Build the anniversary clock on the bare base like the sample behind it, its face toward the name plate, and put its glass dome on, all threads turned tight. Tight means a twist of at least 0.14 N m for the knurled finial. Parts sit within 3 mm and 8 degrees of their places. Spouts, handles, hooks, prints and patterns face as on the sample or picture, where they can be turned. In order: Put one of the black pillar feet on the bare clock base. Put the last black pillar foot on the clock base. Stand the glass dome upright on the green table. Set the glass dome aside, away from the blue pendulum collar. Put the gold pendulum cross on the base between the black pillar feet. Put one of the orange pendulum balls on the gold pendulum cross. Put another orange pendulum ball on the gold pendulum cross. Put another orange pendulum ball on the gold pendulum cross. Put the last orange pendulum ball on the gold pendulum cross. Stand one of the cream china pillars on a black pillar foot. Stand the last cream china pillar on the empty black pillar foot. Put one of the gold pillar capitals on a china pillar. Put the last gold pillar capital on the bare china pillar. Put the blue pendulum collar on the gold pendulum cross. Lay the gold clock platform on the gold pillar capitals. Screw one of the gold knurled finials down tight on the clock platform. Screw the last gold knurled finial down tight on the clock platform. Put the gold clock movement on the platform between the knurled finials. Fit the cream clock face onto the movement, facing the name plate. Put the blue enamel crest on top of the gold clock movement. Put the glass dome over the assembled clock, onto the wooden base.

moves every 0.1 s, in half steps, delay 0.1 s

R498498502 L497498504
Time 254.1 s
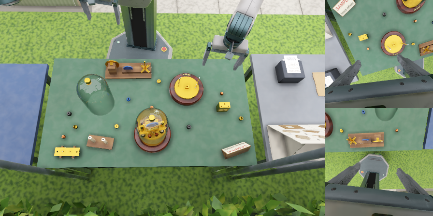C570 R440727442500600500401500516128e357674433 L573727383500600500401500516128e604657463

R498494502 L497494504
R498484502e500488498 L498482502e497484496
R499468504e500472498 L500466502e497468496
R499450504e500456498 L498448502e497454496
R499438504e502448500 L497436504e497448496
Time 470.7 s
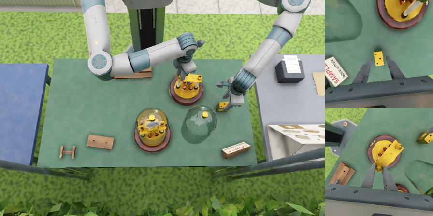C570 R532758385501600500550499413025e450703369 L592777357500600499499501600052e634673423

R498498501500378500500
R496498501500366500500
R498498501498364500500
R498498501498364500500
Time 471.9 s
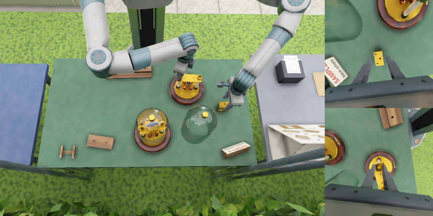C570 R532758386500600500531500595025e450694368 L592777357500600499499501600052e634673423

R498498501500364500500
R498498501500364500500
R498498501500364500500
R498498501500364500500
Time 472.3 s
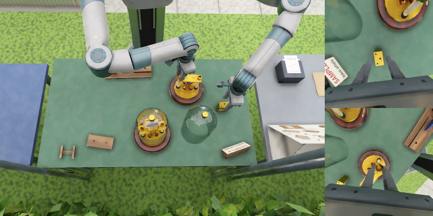C570 R532758385499600500450500587025e450692367 L592777357500600499499501600052e634673423

R498498501500364500500
R498498501500362500500
R498498501500362500500
R498498501500364500500
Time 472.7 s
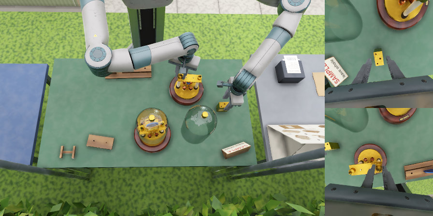C570 R532758385500600499402500521025e450690367 L592777357500600499499501600052e634673423

R497498503500364500500
R497498503500364500500
R498498501500364500500
R498498501498364500500
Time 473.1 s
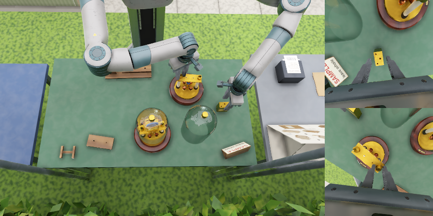C570 R532758386500600499419500442025e449689367 L592777357500600499499501600052e634673423

R500498502498364500500
R500498502498370500500
R500498502500410500500
R498498501500454500500
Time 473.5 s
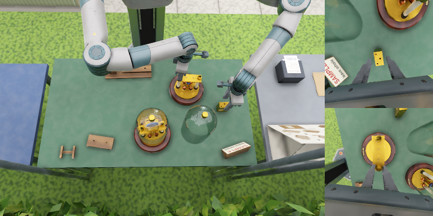C570 R532758385501600499488499401025e449688367 L592777357500600499499501600052e634673423

hold
hold
hold
R497498503500548500475
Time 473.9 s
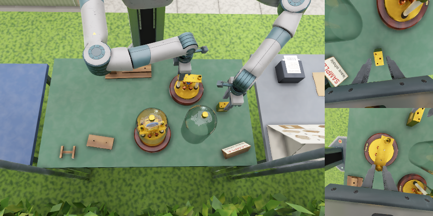C570 R532758385501600499508499400025e449687367 L592777357500600499499501600052e634673423

R497498503500594500500
R497498503500628500500
R498498501500634500500
R498498501500636500500
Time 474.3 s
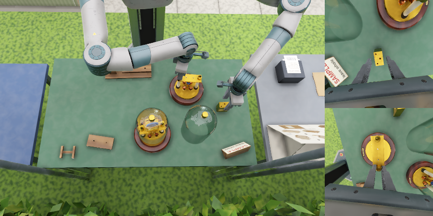C570 R532758386501600499465499406019e449688367 L592777357500600499499501600052e634673423

R498498501500636500500
R498498501500636500500
R498498501500636500500
R498498501500636500500
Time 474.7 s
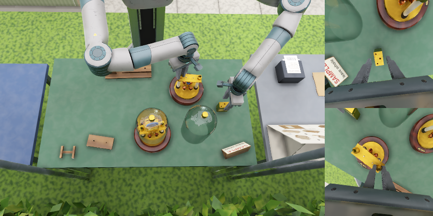C570 R532758386500600499407500463019e450689367 L592777357500600499499501600052e634673423

R498498501500638500500
R498498501500638500500
R496498501500636500500
R496498501500636500500
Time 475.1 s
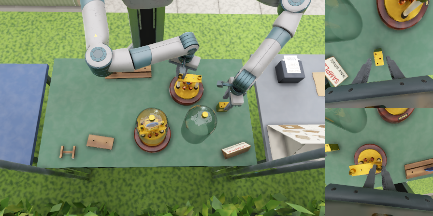C570 R533758386499600500410500544019e450691367 L592777357500600499499501600052e634673423

R496498501500636498500
R495498503500638498500
R495498503500636500500
R497498503500636500500
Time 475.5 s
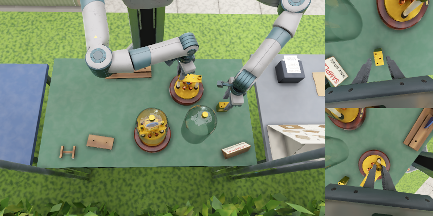C570 R533758386500600500483500599019e449693367 L592777357500600499499501600052e634673423

R497498503500636500500
R497498503500636500500
R497498503500636500500
R497498503500636500500
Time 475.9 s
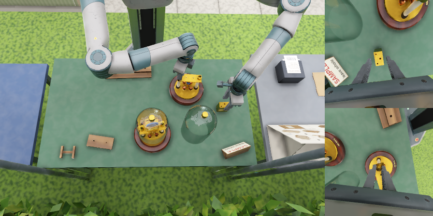C570 R533758385500600500553500585019e449695368 L592777357500600499499501600052e634673423

R497498503500638500500
R497498503500638498500
R497498503500636498500
R497498503500636498500
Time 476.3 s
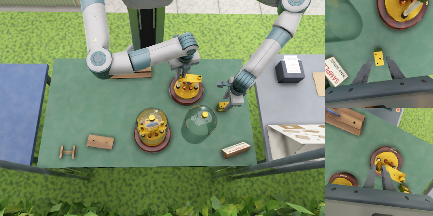C570 R533758385501600500600499507019e449698368 L592777357500600499499501600052e634673423

R497498503502636499500
R497498503502636500500
R497498503500628500500
R497498503500590500500
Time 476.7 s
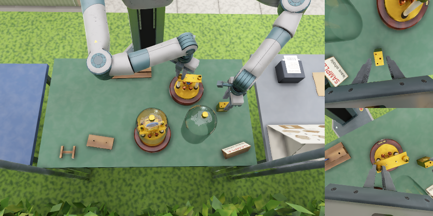C570 R532758385501600500579499439019e449701368 L592777357500600499499501600052e634673423

R497498503500546500500
hold
hold
hold
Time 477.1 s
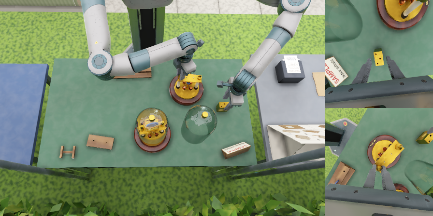C570 R532758385501600499549499413019e450702369 L592777357500600499499501600052e634673423

R499498504500500500510
R499498504500500500507
R498496501
hold
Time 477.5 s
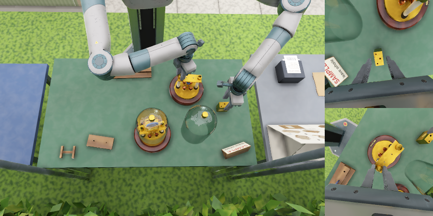C570 R533758386501600499549499413026e450702369 L592777357500600499499501600052e634673423

R498496500500492500500
R498498501500454500500
R498498501500410500500
R497498503500378500500
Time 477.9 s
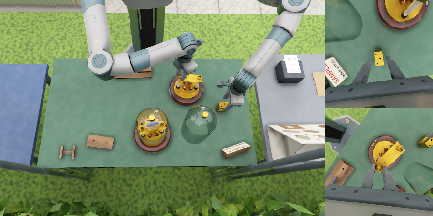C570 R533758386501600500561499421026e450702369 L592777357500600499499501600052e634673423

R498498501500366500500
R498498501500364500500
R498498501500364500500
R497498503500364500500
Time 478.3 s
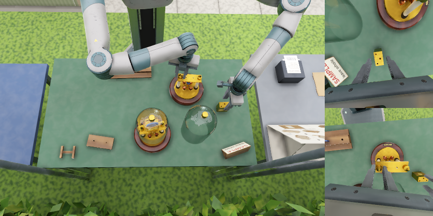C570 R532758386500600500599500490026e449699368 L592777357500600499499501600052e634673423

R498498501500364498500
R498498501500362498500
R498498501500364500500
R498498501500364500500
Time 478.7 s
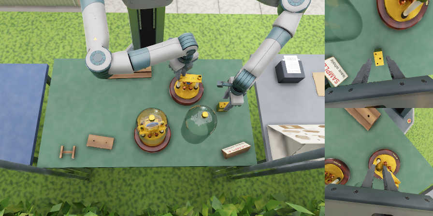C570 R532758386500600501574499567026e449696368 L592777357500600499499501600052e634673423

R500498502500364500500
R498498501500364500500
R498498501500364500500
R497498503500362500500
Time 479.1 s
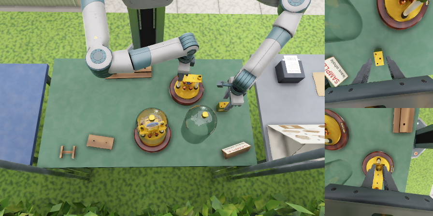C570 R532758386499600500500500600026e450693368 L592777357500600499499501600052e634673423

R497498503500362500500
R498498501500364500500
R498498501500364500500
R498498501500364500500
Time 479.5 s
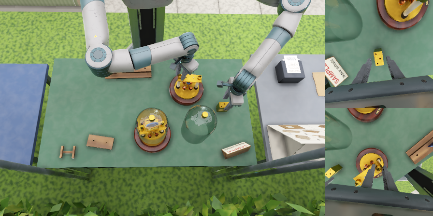C570 R532758386499600500426499567026e450691367 L592777357500600499499501600052e634673423

R498498501500364500500
R498498501500364500500
R498498501500364500500
R498498501500364500500
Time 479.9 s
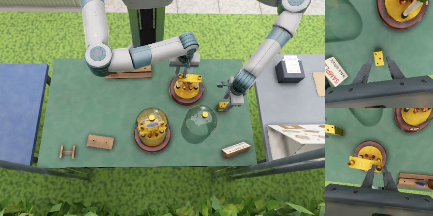C570 R532758386500600499401499490026e450690367 L592777357500600499499501600052e634673423

R498498501500364500500
R498498501500364500500
R498498501500362500500
R500498502500362500500
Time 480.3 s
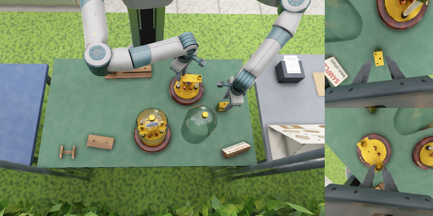C570 R532758385500600499441500420026e449688367 L592777357500600499499501600052e634673423

R500498502500370500500
R500498502498410500500
hold
hold
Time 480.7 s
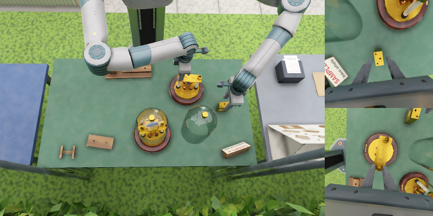C570 R533758386501600499506499400026e449687367 L592777357500600499499501600052e634673423

R496498501500498500500
hold
hold
R497498503500548500474
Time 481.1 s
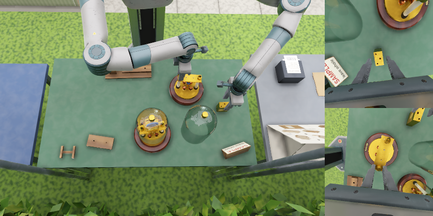C570 R532758385501600499508499400026e449687367 L592777357500600499499501600052e634673423

R499498504500594500500
R500498502500628500500
R500498502500634500500
R500498502500636498500
